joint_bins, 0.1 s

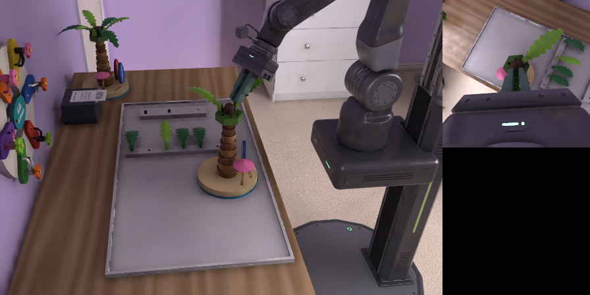R joints -9 6 114 25 30 140, 445 51 262, 50 30 -82, 51 -86 0, 11. Torso joints 436. Base. Camera 625 1091 838, -11 -81 -57, -99 12 2

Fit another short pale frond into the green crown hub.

128 129 128 129 127 127 0 128 128 128 128
